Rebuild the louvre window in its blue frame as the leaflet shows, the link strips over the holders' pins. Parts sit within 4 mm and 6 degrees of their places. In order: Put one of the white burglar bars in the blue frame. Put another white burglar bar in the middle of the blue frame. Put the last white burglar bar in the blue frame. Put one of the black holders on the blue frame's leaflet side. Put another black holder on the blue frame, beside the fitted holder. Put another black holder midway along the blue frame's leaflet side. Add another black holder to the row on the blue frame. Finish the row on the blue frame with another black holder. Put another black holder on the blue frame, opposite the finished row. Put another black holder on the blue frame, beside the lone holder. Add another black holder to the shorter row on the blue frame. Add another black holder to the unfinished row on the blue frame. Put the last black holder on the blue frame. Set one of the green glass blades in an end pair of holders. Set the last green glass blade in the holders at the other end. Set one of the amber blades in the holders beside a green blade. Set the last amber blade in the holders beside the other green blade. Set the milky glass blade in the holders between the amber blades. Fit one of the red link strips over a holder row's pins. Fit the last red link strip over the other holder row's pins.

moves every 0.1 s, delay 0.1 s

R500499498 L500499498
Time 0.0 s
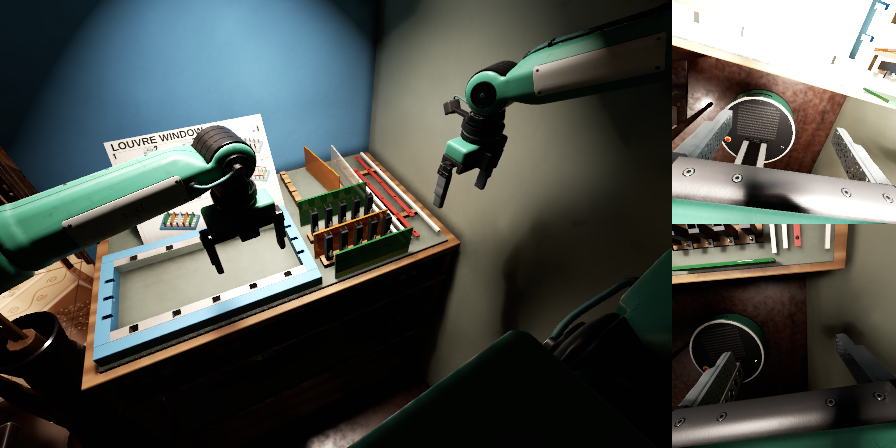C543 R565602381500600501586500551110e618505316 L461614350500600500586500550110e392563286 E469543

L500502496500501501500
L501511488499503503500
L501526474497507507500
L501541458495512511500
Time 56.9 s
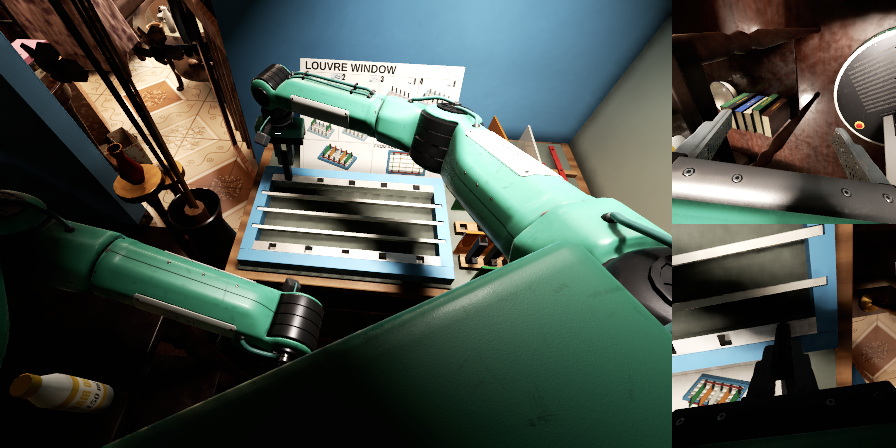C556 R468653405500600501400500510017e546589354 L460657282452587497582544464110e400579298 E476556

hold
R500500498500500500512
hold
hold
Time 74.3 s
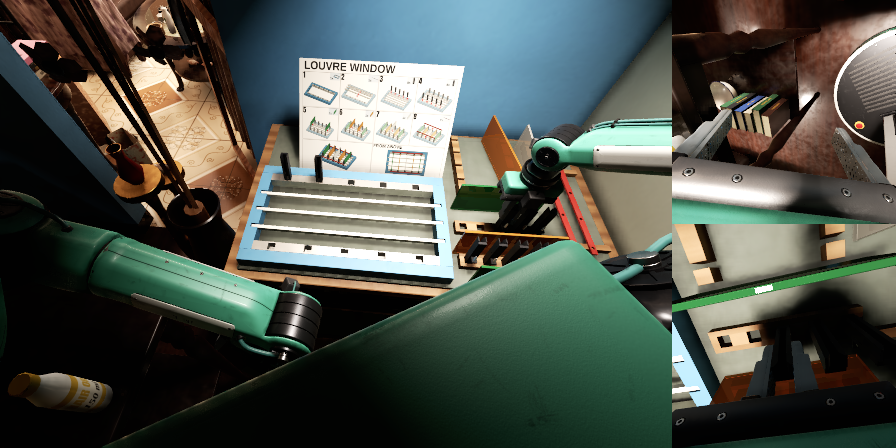C556 R605653364500600500599500490017e648547299 L459657282452587497582544464110e399579298 E476555

R491464502501492500500
R481466505500482500500
R471473509500473500500
R465483513500467500500
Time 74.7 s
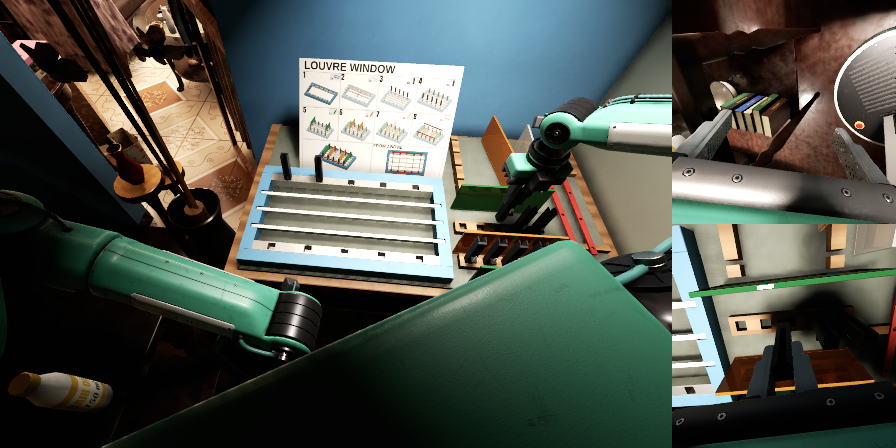C556 R600641366500600500599500510017e648546299 L459657282452587497582544464110e399579299 E476556

R461490515500463500500
R460495514500462500500
R460497514500462500500
R460497514501462500500
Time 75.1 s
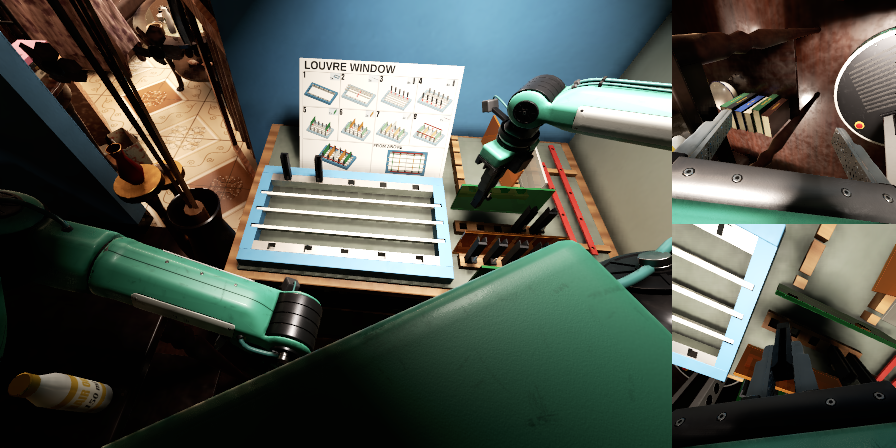C556 R583637373500600500579500561017e643560308 L459657282452587497582544464110e399579298 E476555

R459497513501462500500e479529529
R460498513500462500500e476526530
R460498514501462500500e474525529
R460498514501462500500e473523528
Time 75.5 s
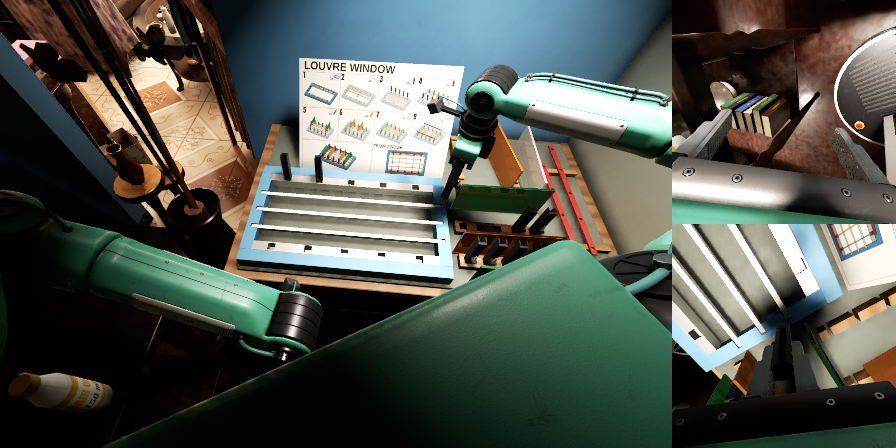C556 R565637380500600500532500595017e634572321 L459657282452587497582544464110e399579299 E476556

R460497514501462500500
R460497513500462500500
R460497513500462500500
R460498514501462500500
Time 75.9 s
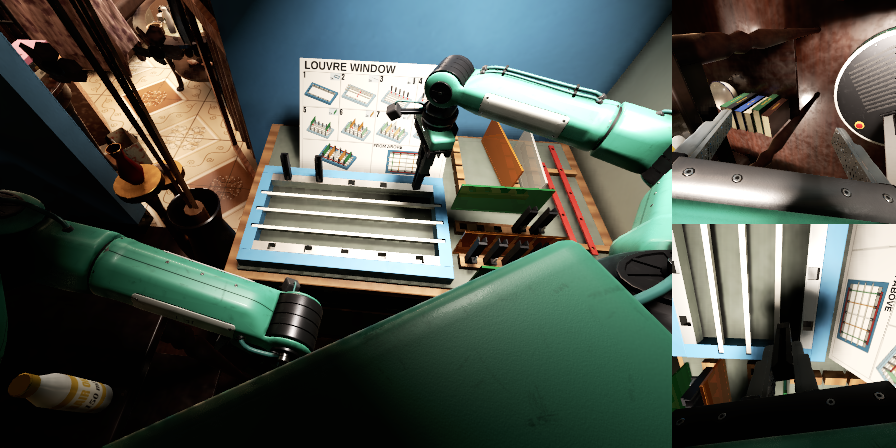C556 R548636386500600500474500597017e621580332 L460657282452587497582544464110e400579298 E476556

R460498514501462500500
R460497513501462500500
R460497513501462500500
R461499514501462500500
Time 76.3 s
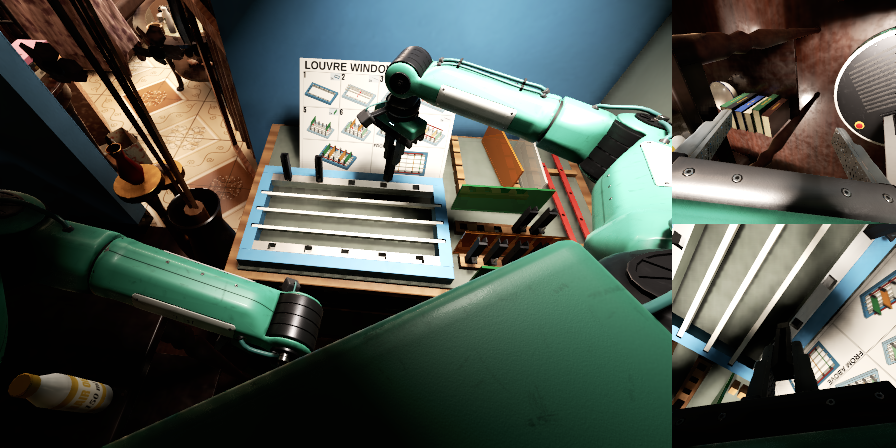C556 R528636394500600500420500560017e606584342 L460657282452587497582544464110e400579298 E476556

R462501514500463500500
R466506511500468500500e466501516
R473510508501475500500
R485511504501485501500
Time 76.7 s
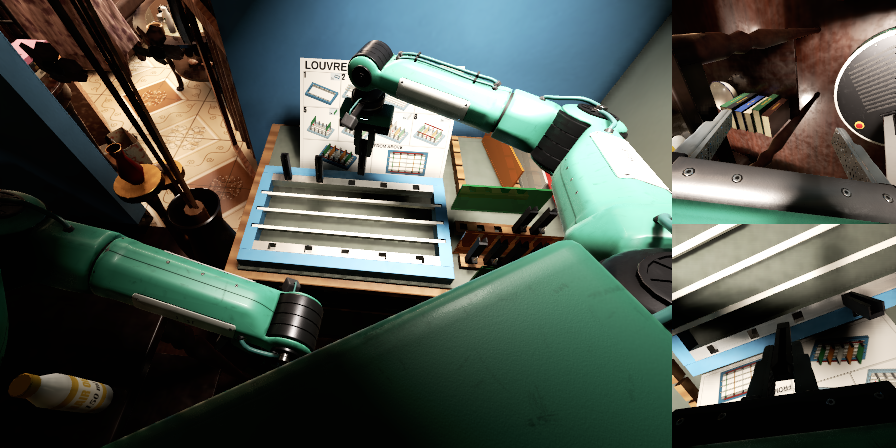C556 R515638399501600500402501520017e592585349 L460657282452587497582544464110e400579298 E476556

R494511500501494501500
R498506499501498500500
hold
R499499499500500500500
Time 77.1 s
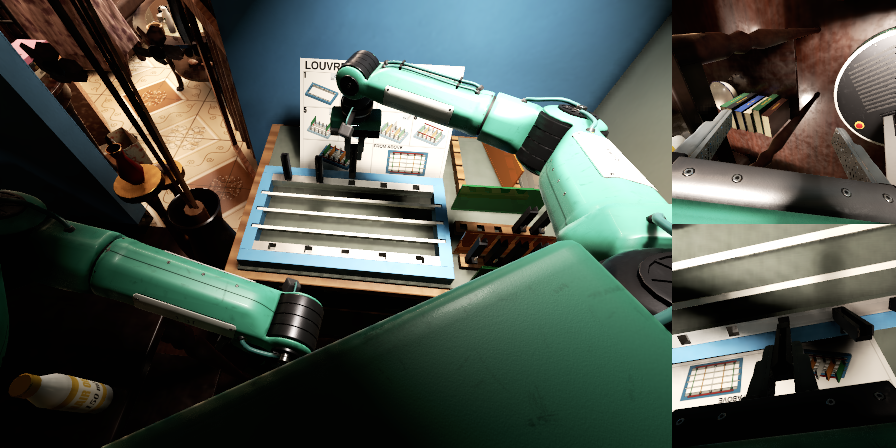C556 R512642400500600501401500510017e590586349 L460657282452587497582544464110e400579298 E476556

hold
R500500498
R500506498
R500513498499500500500
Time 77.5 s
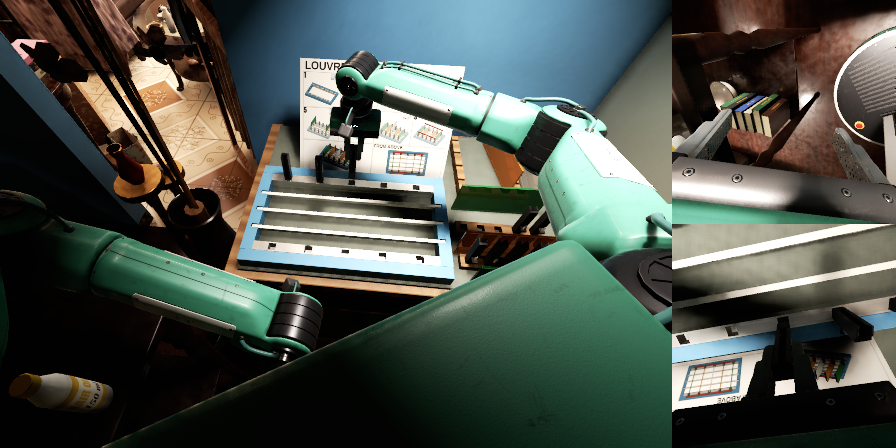C556 R512643400500600501401500510017e590587349 L460657282452587497582544464110e400579298 E476556

R499514499
R499510499
R500507498
R500505498
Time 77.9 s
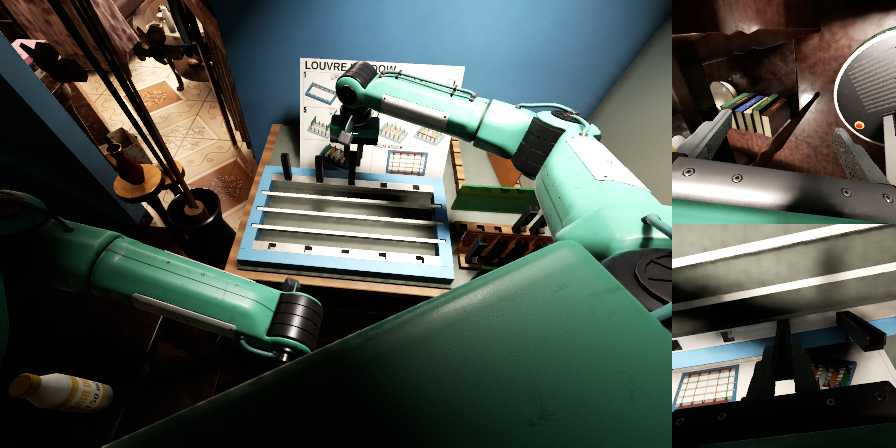C556 R512649400500600500401500510017e589589348 L460657282452587497582544464110e400579298 E476556

R500503499
R499501498
hold
hold
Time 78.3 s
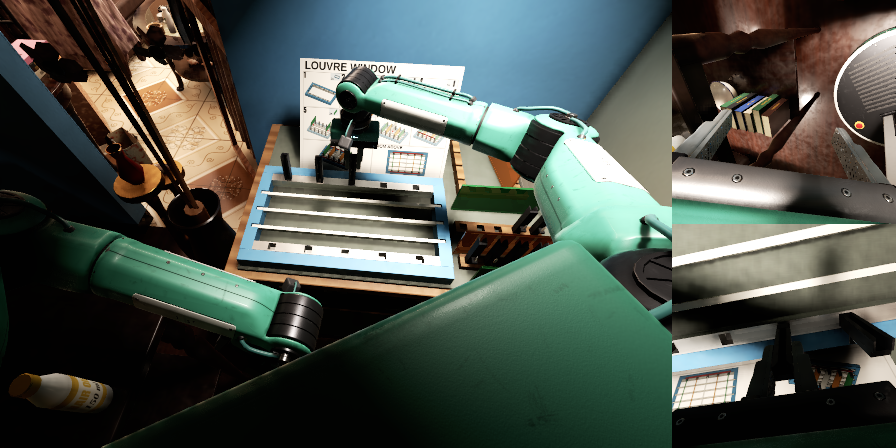C556 R512650400500600500401500510017e589589348 L460657282452587497582544464110e400579298 E476556

R499502498
R499506498
R500507498
R500506498
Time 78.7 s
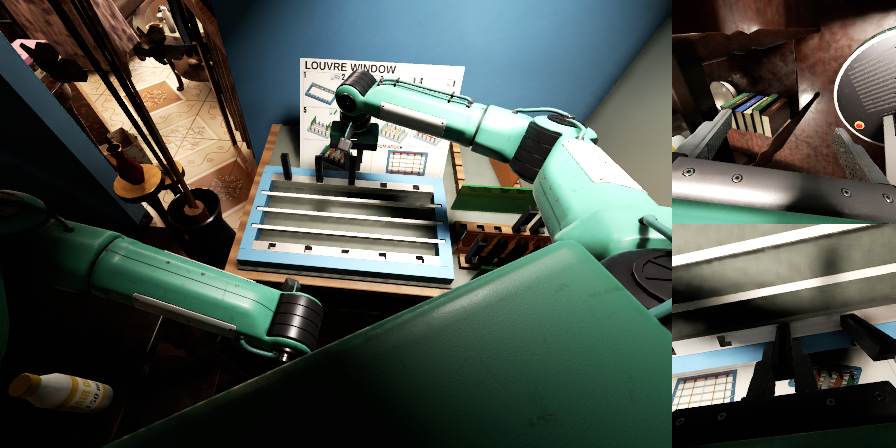C556 R512653400500600500401500510017e589590348 L460657282452587497582544464110e400579298 E476556

R499503498
R499500498500500500512
hold
hold
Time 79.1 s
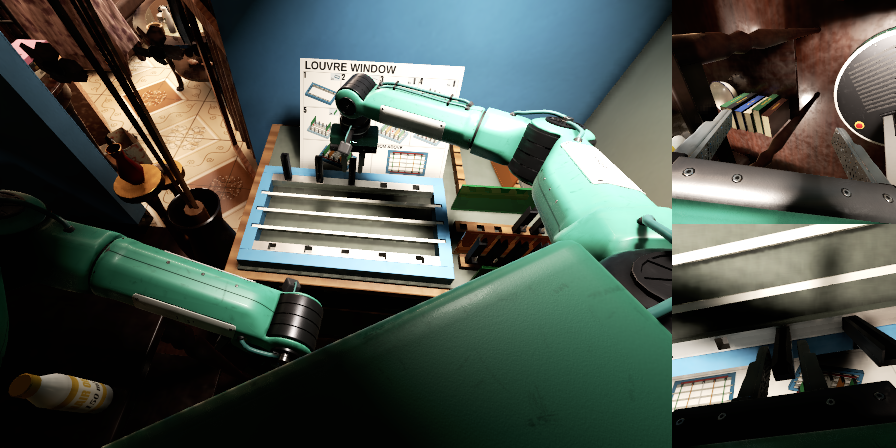C556 R512654400500600500401500510029e589591348 L460657282452587497582544464110e400579298 E476556

hold
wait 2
R500491499
R500481499
R499473499
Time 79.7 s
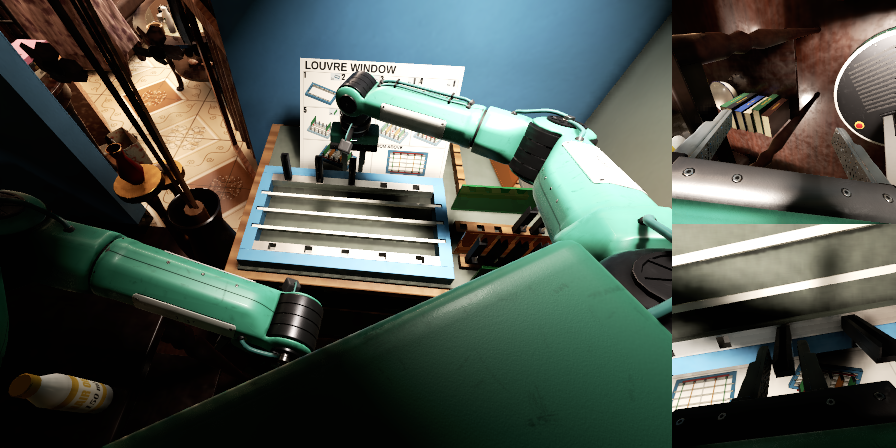C556 R512650400500600500401500510029e589589348 L460657282452587497582544464110e400579298 E476556

R501469498
R509472496
R519478492
R533485487
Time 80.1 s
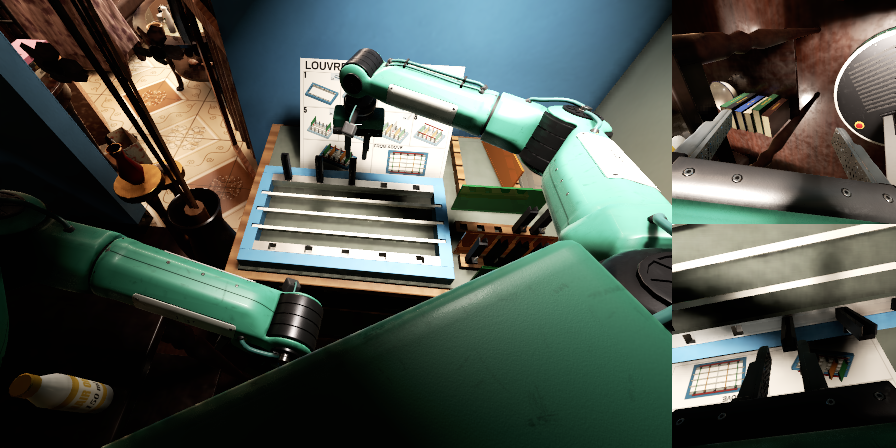C556 R517639398500600500401500510029e595585348 L460657282452588497582544464110e400579298 E476556

R546490482
R553494480
R555497479e546484474
R555499479
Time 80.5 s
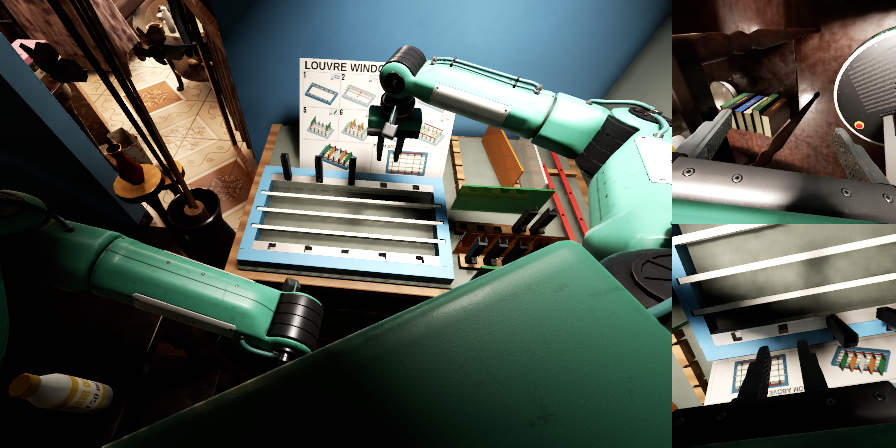C556 R538637391500600500401500510029e615579337 L460657282452587497582544464110e400579298 E476556

R555499479
R555499479
R555499479
R555499479
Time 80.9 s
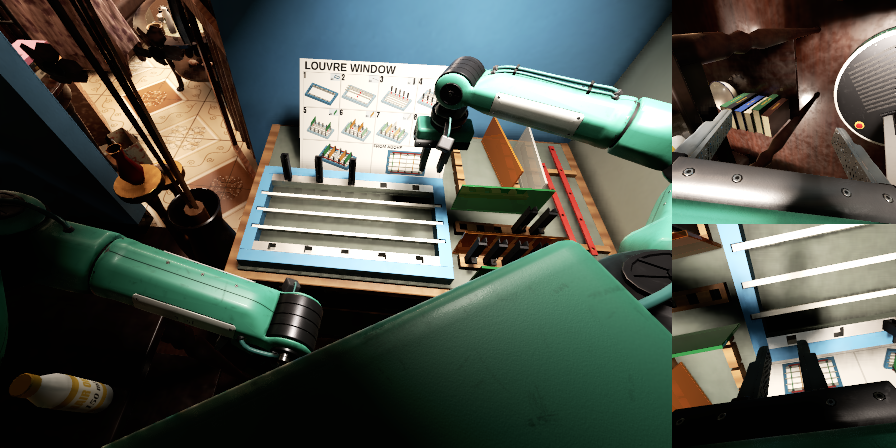C556 R563637382500600500401500510029e633570322 L460657282452587497582544464110e400579298 E476556

R555499479
R555498479
R555498479
R555499479
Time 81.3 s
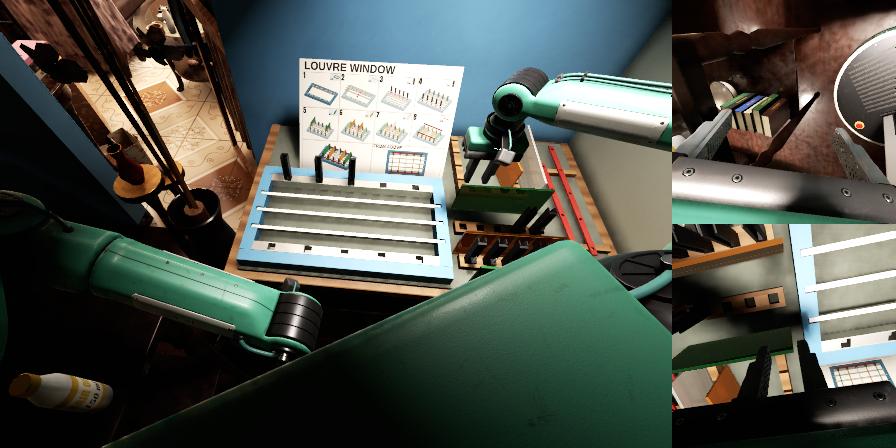C556 R591637372500600500401500510029e645555305 L459657282452587497582544464110e399579299 E476556

R554500479
R550500480e510475470
R544501483
R533504487
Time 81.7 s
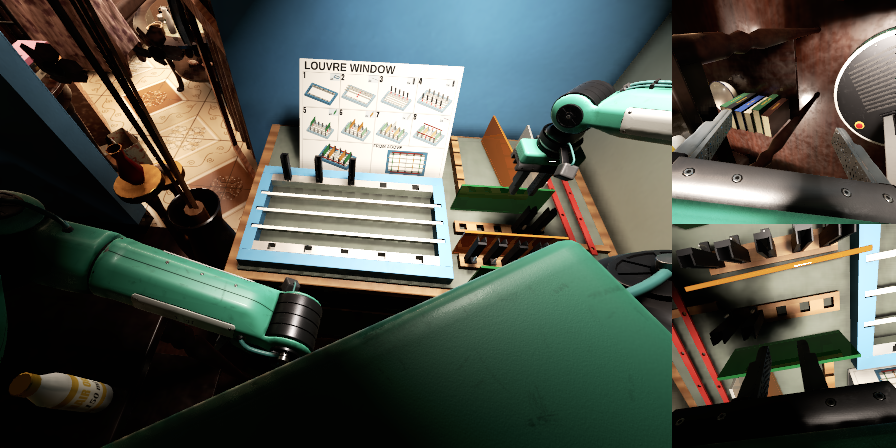C556 R610637365500600500401500510029e650542291 L459657282452587497582544464110e399579299 E476556

R524506491
R512508495
R504508497
R500505498
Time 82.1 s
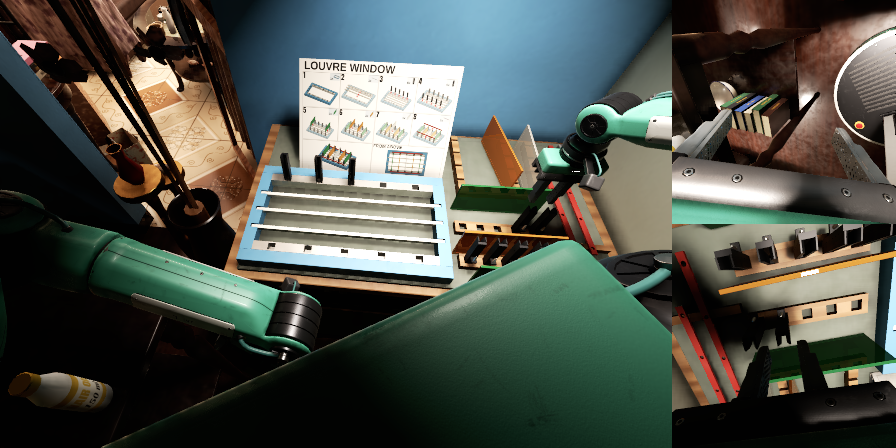C556 R616641363500600500401500510029e650540289 L459657282452587497582544464110e399579299 E476556

hold
hold
hold
R499505499
R499513499
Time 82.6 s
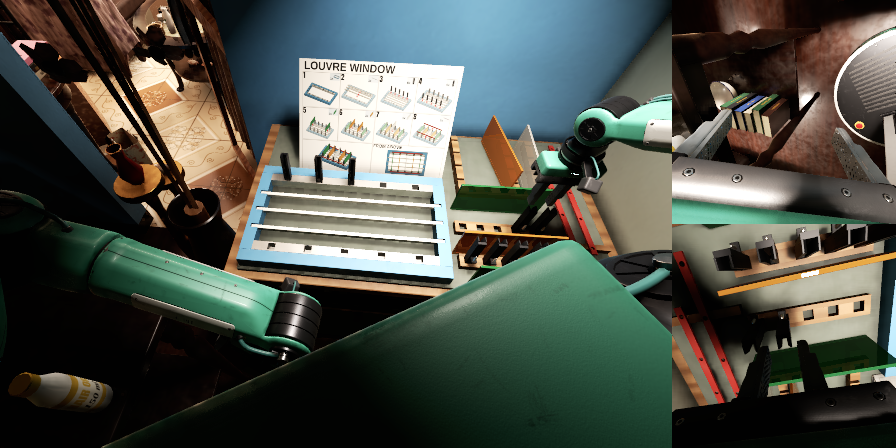C556 R617642363500600500401500510029e650541290 L459657282452587497582544464110e399579299 E476556

R499519499
R500522498
R500522498
R499520499
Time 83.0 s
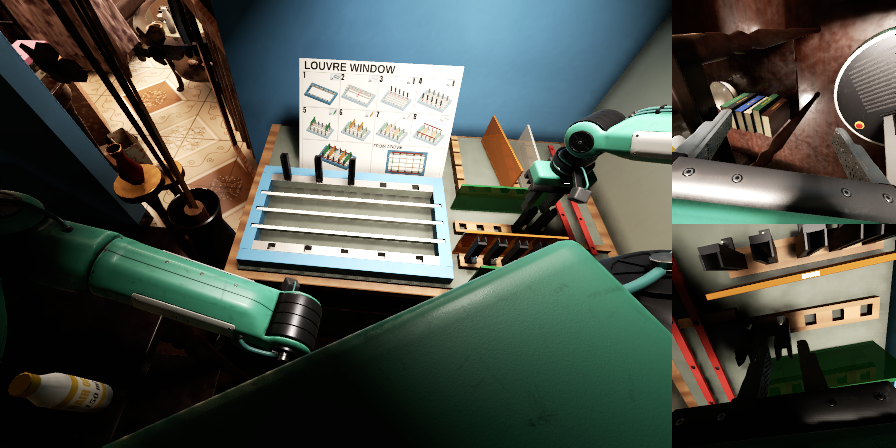C556 R617651363500600500401500510029e650544293 L459657282452587497582544464110e399579299 E476556

R499515498
R499510498
R499504499
R500500499
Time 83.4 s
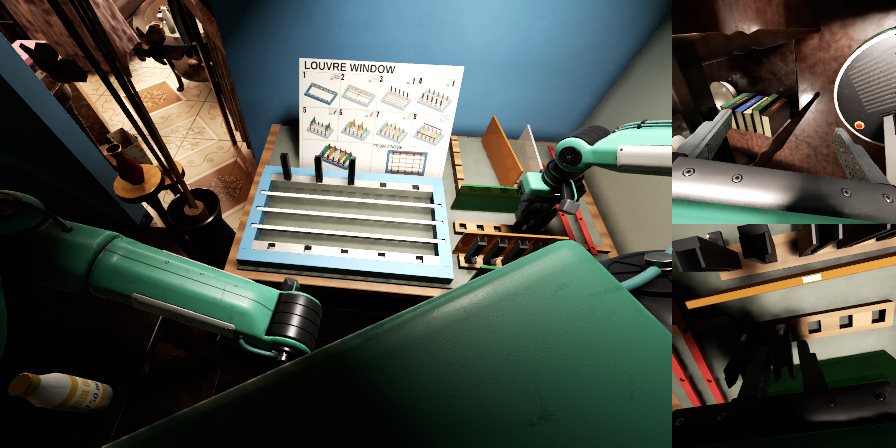C556 R616657363500600500401500510029e649546296 L459657282452587497582544464110e399579299 E476556

hold
R500499499500500500471
hold
hold
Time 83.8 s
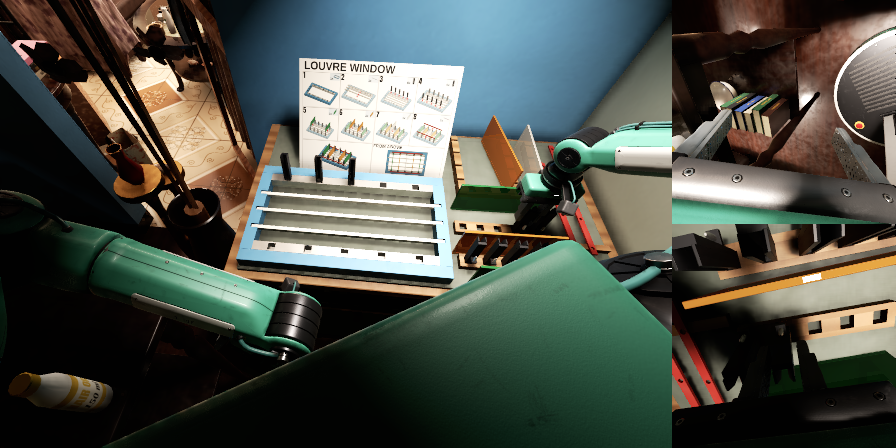C556 R617657363500600500401500510017e649546296 L459657282452587497582544464110e399579299 E476556

hold
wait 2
R500490498
R499480498
R496470499500503500500
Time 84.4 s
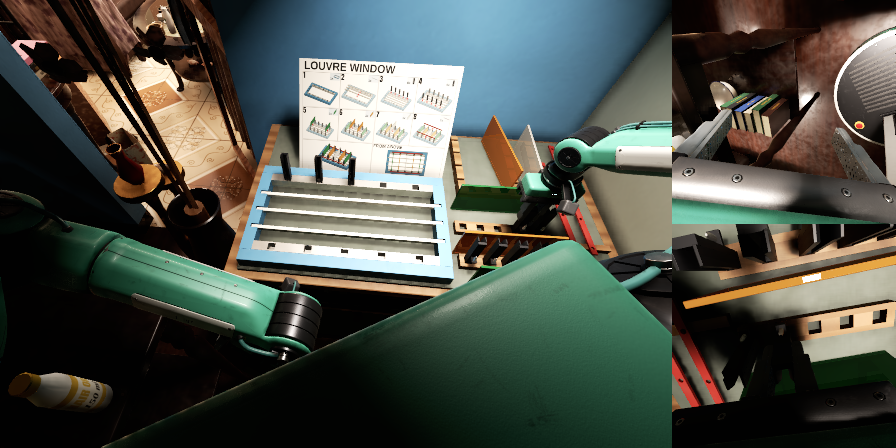C556 R617655363500600500401500510017e649544294 L459657282452587497582544464110e399579298 E476556

R491464500500508500500
R481466501500518500500
R471473502500528500500
R465482504500534500500
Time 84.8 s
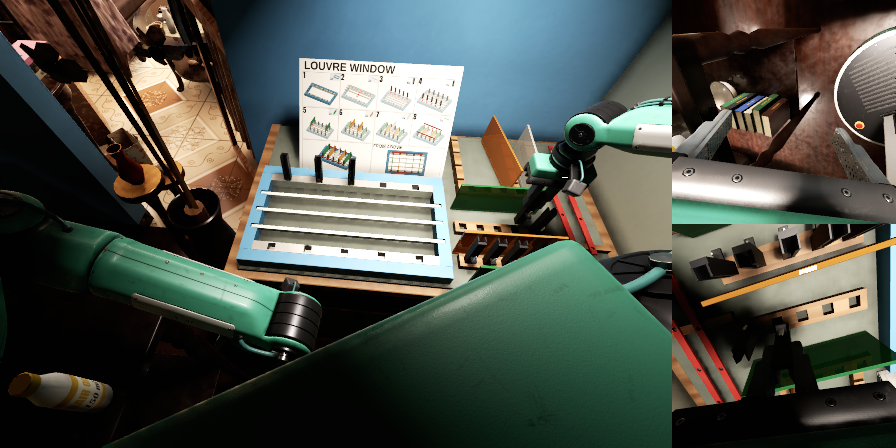C556 R611641364500600500405500530017e650542292 L459657282452587497582544464110e399579299 E476556

R462490504500536500500
R460496504500538500500
R461497505500538500500
R462497506500538500500
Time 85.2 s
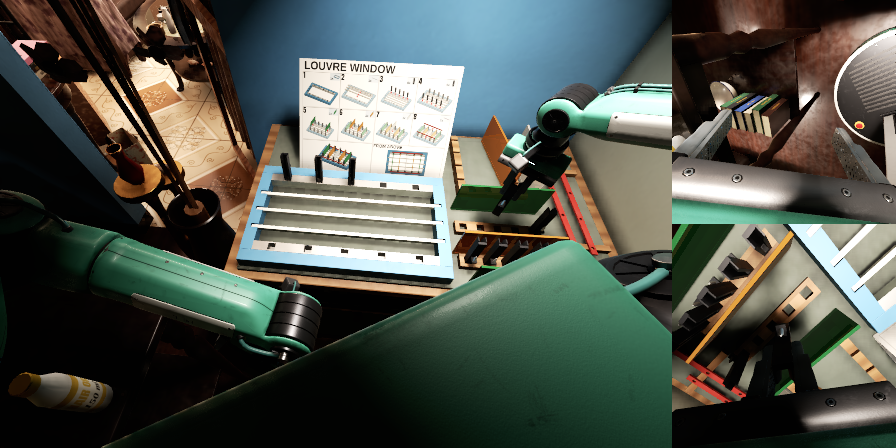C556 R594638366500600500435500576017e648549299 L459657282452587497582544464110e399579299 E476556

R462498507500538500500
R463498508500538500500
R463497509500538500500
R464497512500539500500
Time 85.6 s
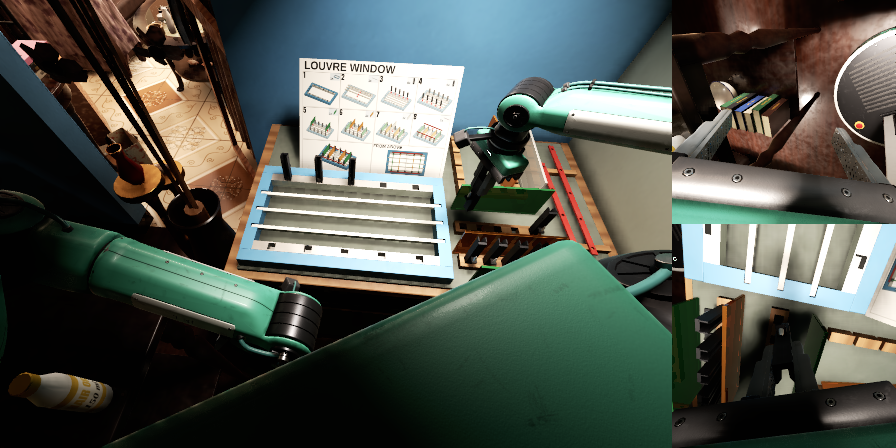C556 R578637370500600500487500599017e643560310 L459657282452587497582544464110e399579299 E476556

R465498513500539500500e480523528
R465497514501538500500e478521528
R466497516501538500500e477520527
R467498518500538500500e475520527
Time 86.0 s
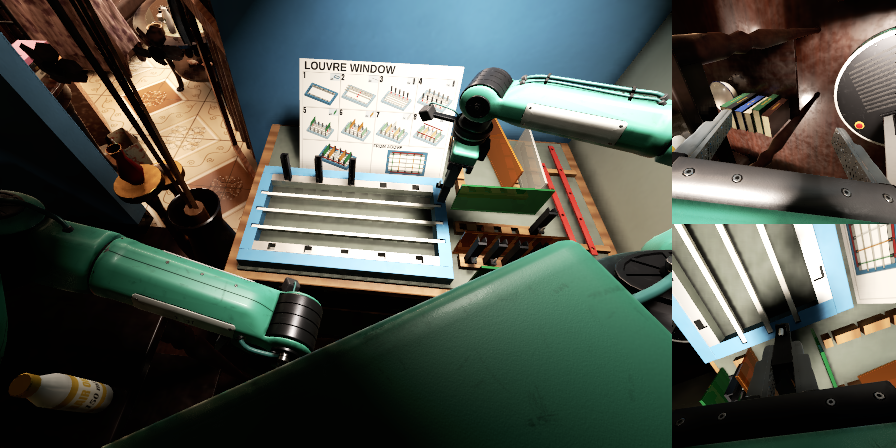C556 R562636377500600500544499590017e634569321 L459657282452587497582544464110e399579299 E476556

R468497520500538500500
R468497522501538500500
R469498523501538500500
R470500522500538500500
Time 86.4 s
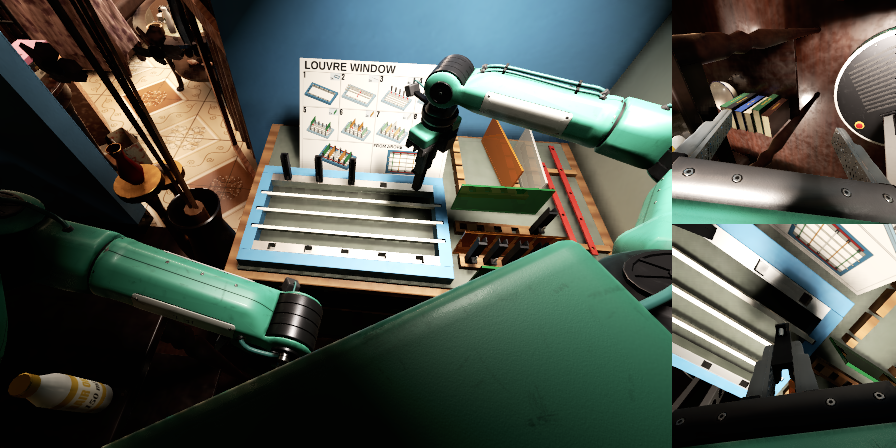C556 R548636386500600500586499550017e622577332 L460657282452587497582544464110e400579298 E476556

R470501521501537500500
R473505519501532500500
R479509515501526501500e476509514
R487512508501516501500
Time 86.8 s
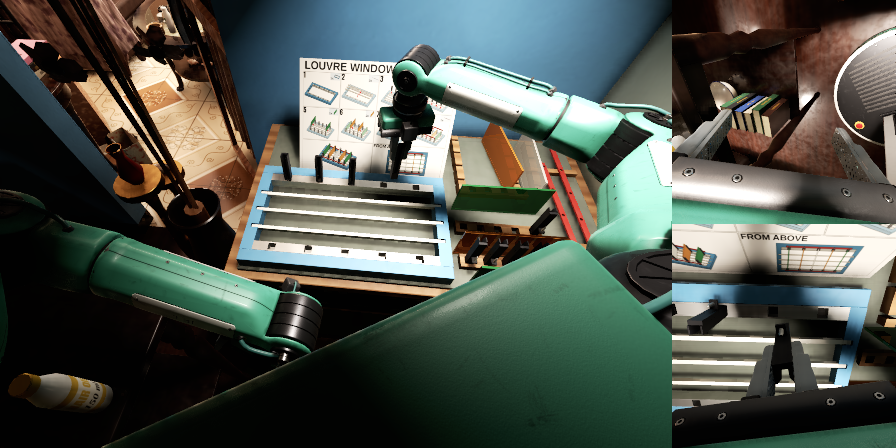C556 R536638396500600500600500501017e610583340 L460657282452587497582544464110e400579298 E476556

R495511503501507500500
R499507499
hold
hold
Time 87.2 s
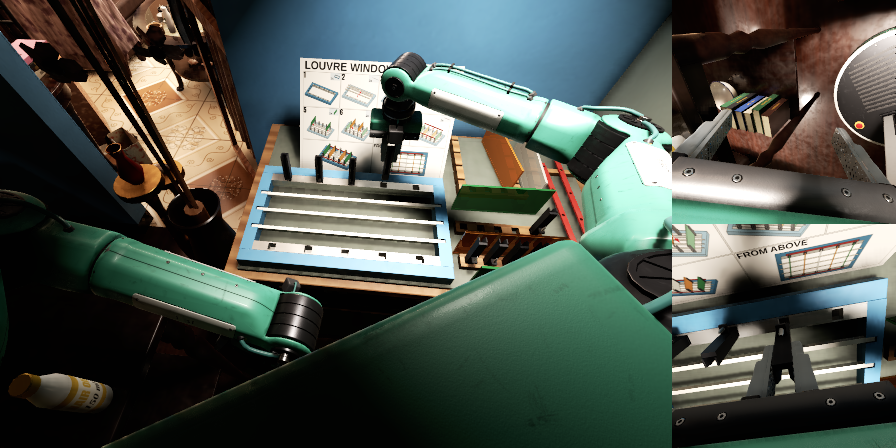C556 R534642398500600501599500490017e608585340 L460657282452587497582544464110e400579298 E476556

hold
R499507499
R500515499
R500515499
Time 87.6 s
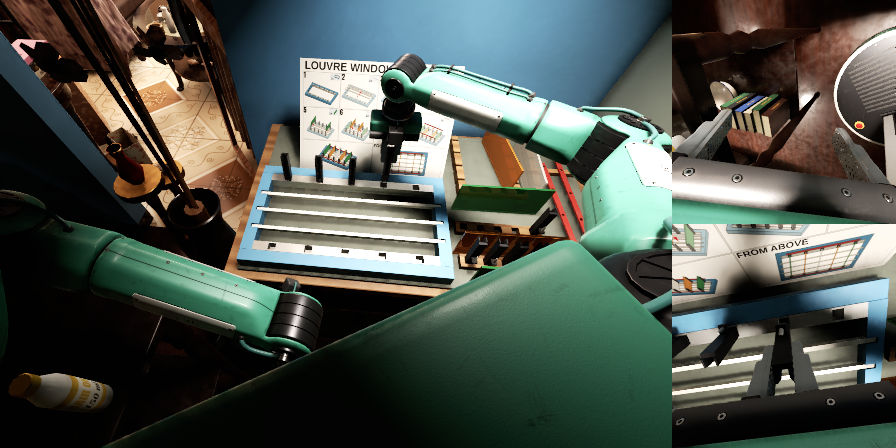C556 R534645398500600501600500490017e608586340 L460657282452587497582544464110e400579299 E476556

R500510499
R500507498
R499505498
R499502498
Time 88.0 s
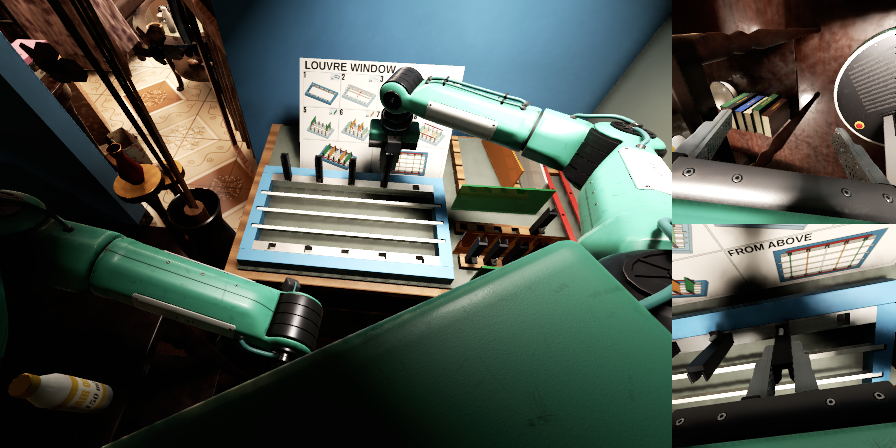C556 R534650398500600501600500490017e607587340 L460657282452587497582544464110e400579298 E476556

hold
hold
R500503499
R500507499
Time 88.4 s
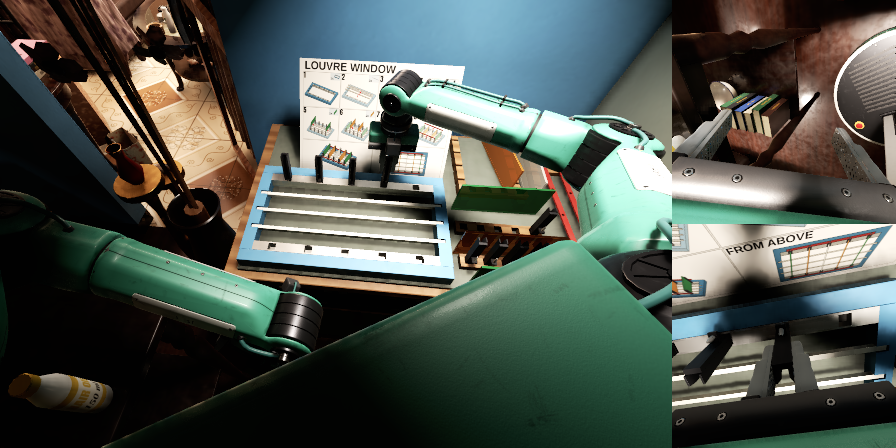C556 R534650398500600501600500490017e607588340 L460657282452587497582544464110e400579298 E476556

R499507499
R499505498
R499503498
R500500499500500500512
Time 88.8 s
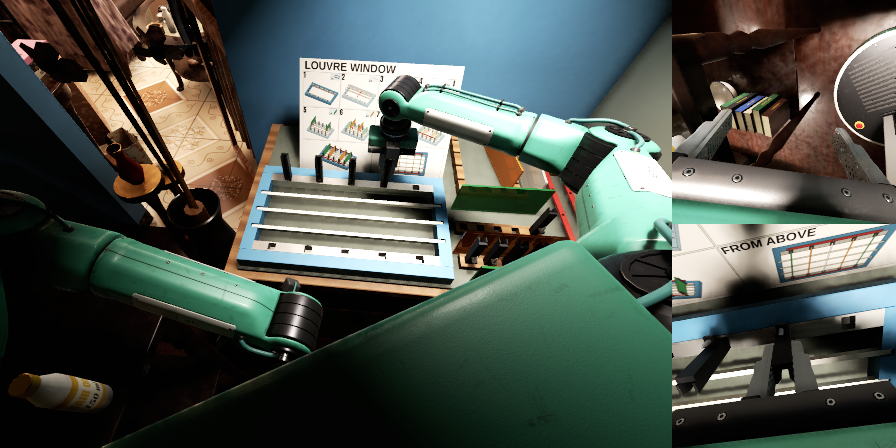C556 R534654397500600501600500490017e607589339 L460657282452587497582544464110e400579298 E476556

hold
R499499499
hold
hold
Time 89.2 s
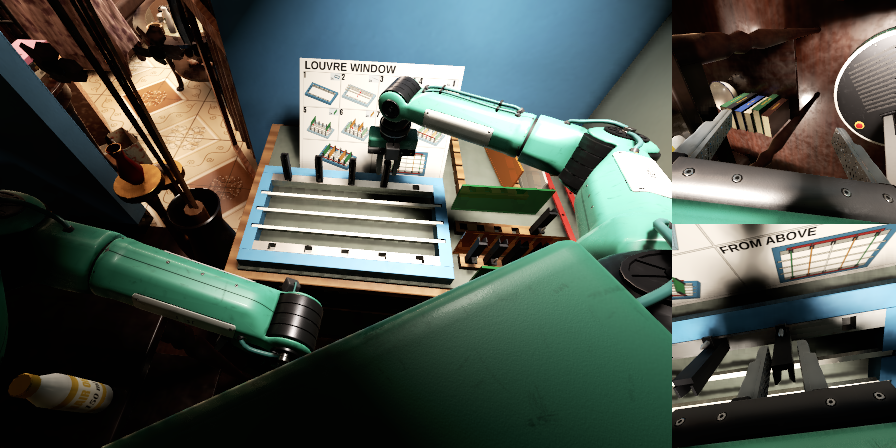C556 R534654398500600501600500490029e607589339 L460657282452587497582544464110e400579298 E476556

hold
R500490498
R500481499
R500473499
R501469498
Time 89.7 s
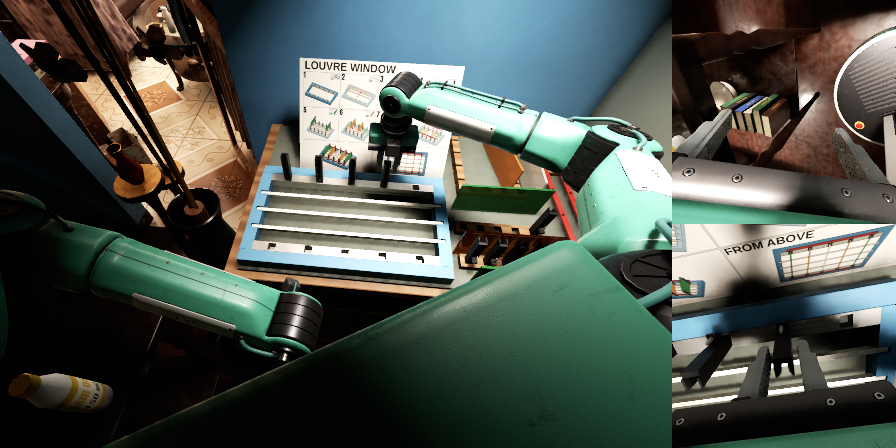C556 R534649398500600501600500490029e608587340 L460657282452587497582544464110e400579298 E476556

R509472495
R520478491
R535485485
R547490480
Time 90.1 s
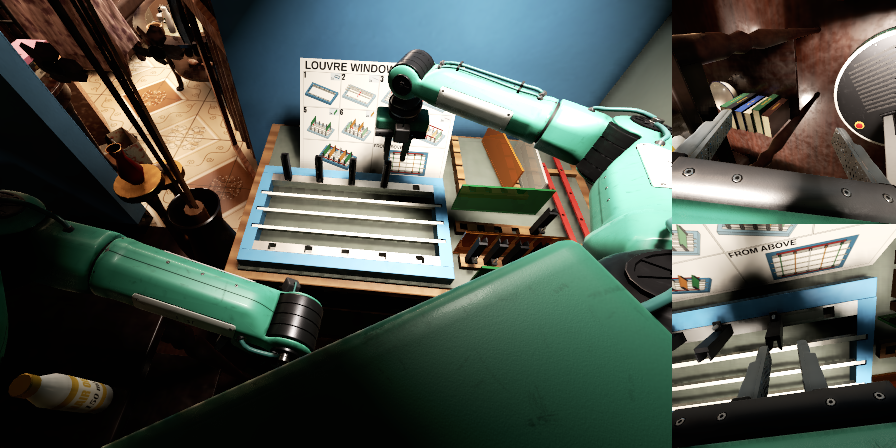C556 R541638395500600501600500490029e617581335 L460657282452588497582544464110e400579298 E476556

R553495478
R555497477
R555498477
R555498477
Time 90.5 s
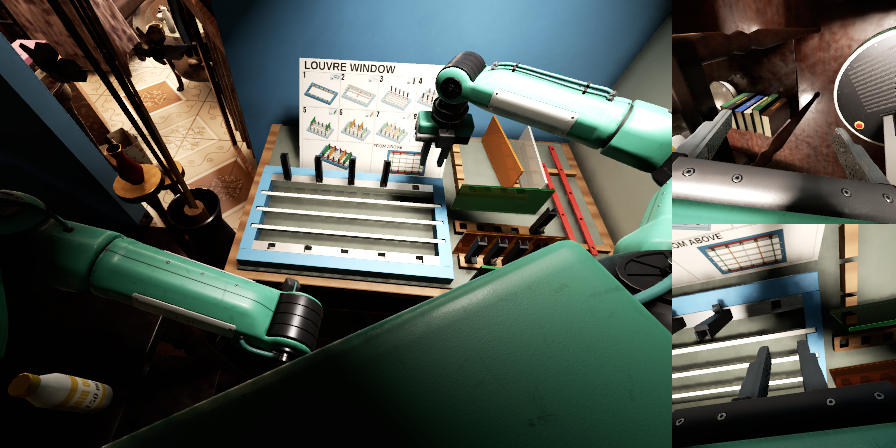C556 R567636385500600501600500490029e634571320 L459657282452587497582544464110e399579299 E476556

R555499477
R556499477
R555498477
R555498477
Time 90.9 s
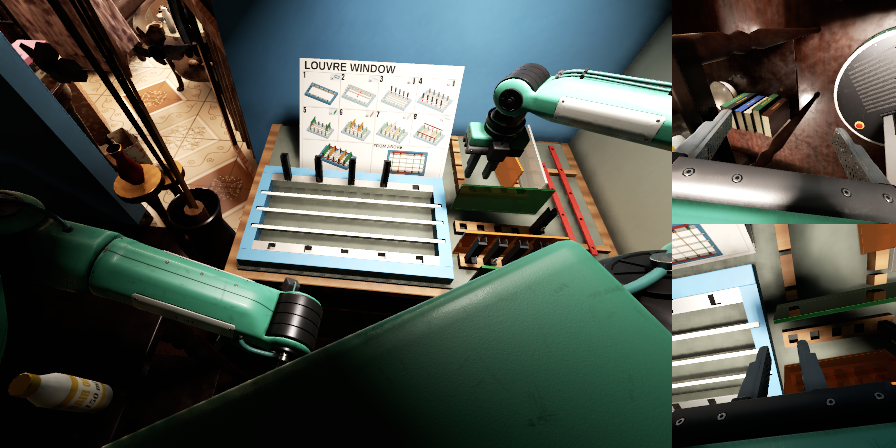C556 R589636376500600501600500490029e646554304 L459657282452587497582544464110e399579299 E476556

R555498477e512467468
R555499478
R551500479
R545502481
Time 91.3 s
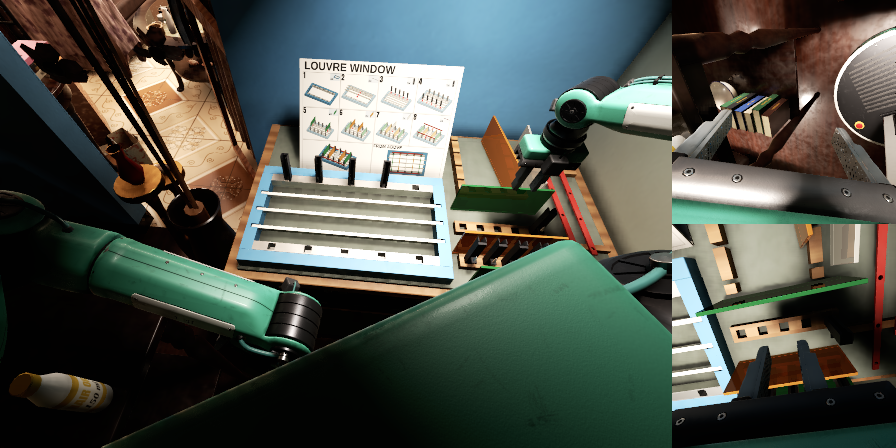C556 R613637367500600501600500490029e650539290 L459657282452587497582544464110e399579299 E476555

R534503486
R524506489
R513508494
R504508497
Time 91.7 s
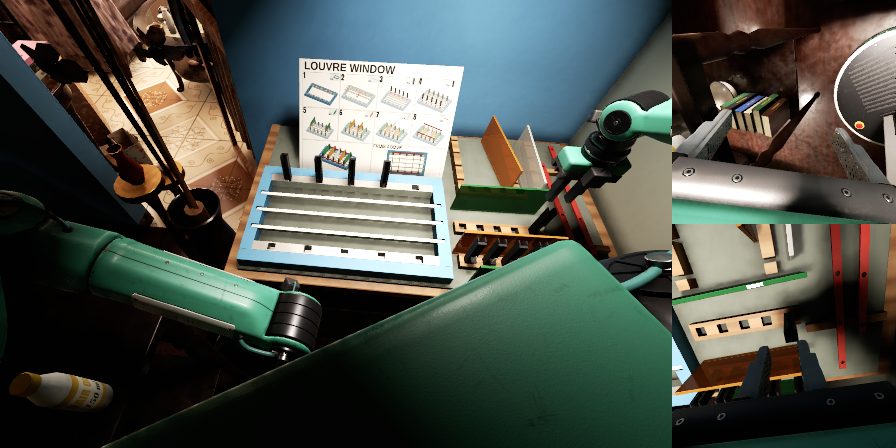C556 R627639362500600501600500490029e650535286 L459657282452587497582544464110e399579299 E476556

R500505498
R499501499
hold
hold
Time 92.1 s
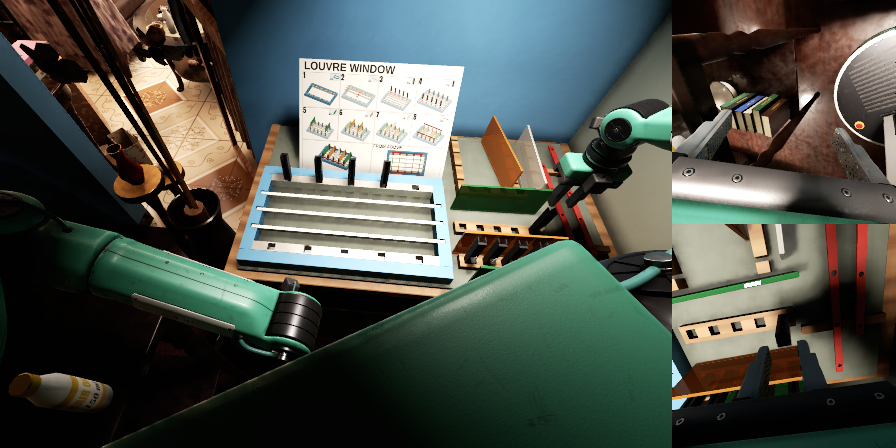C556 R628641362500600501600500490029e650535286 L459657282452587497582544464110e399579299 E476556

R499505499499500500500
R499513499
R499519499
R500522498
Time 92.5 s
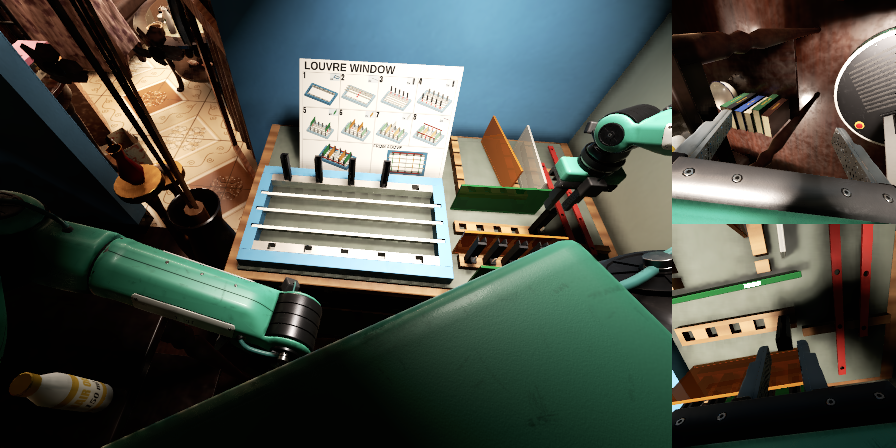C556 R628647362500600500600500490029e650538289 L459657282452587497582544464110e399579299 E476556

R499522498
R499520498
R499515498
R500510498
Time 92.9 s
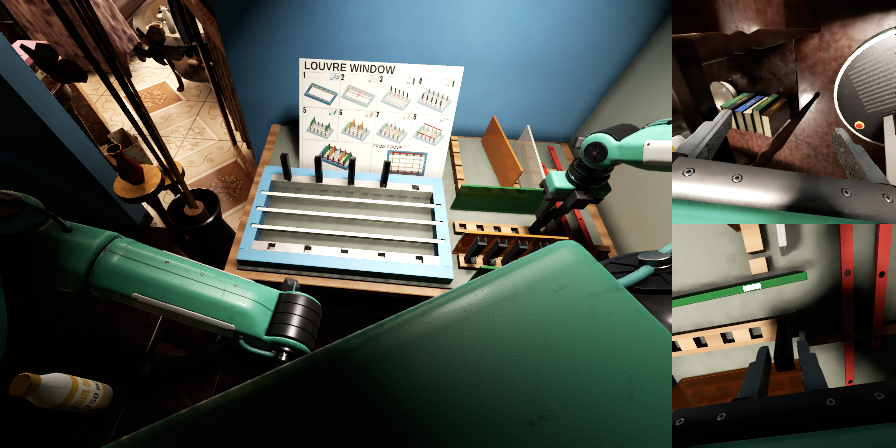C556 R627656361500600500600500490029e649542293 L459657282452587497582544464110e399579299 E476556

R500504499
hold
R499499499
R499499499501500500471
hold
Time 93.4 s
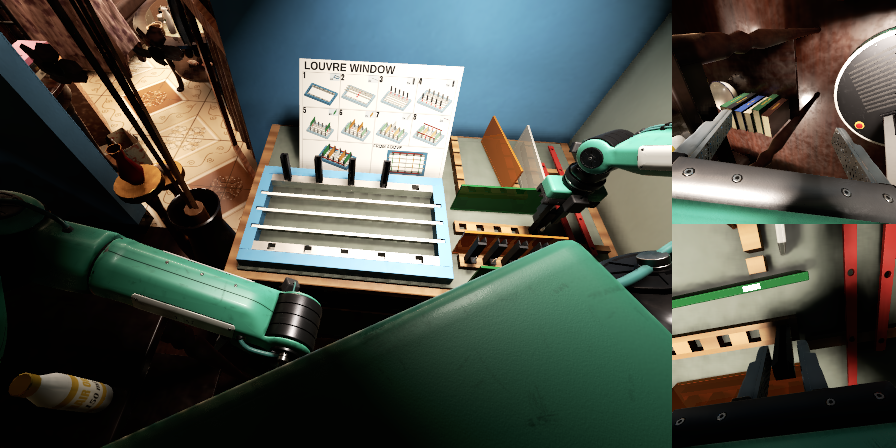C556 R627658362500600500600500490029e649542293 L459657282452587497582544464110e399579299 E476556

hold
hold
hold
hold
R500490499
